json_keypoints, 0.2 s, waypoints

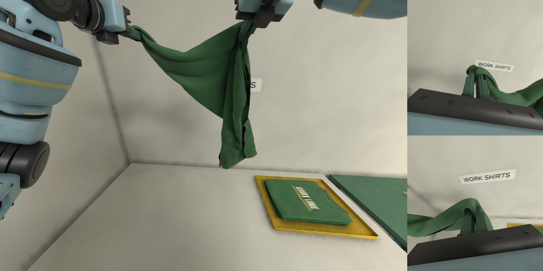R 591 -88 781, 88 18 -44, 20 -98 0, 6. L 583 235 784, 97 -21 -8, -21 -98 0, 6. Base. Head 3 24. Camera 106 5 675, 91 5 -41, 5 -100 0
{"right": {"points": [485.1, -109.7, 833.5, 588.3, -75.4, 781.1, 593.5, -100.7, 781.2]}, "left": {"points": [465.7, 260.0, 793.8, 580.0, 222.2, 784.0, 585.4, 247.8, 784.1]}, "base": [0.0, 0.0, 0.000], "head": [0.052, 0.420]}

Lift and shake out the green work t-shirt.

{"right": {"points": [488.4, -107.4, 826.9, 587.3, -72.7, 766.8, 593.0, -99.4, 767.0]}, "left": {"points": [466.0, 259.0, 783.0, 579.9, 220.7, 771.3, 585.6, 247.4, 771.2]}}
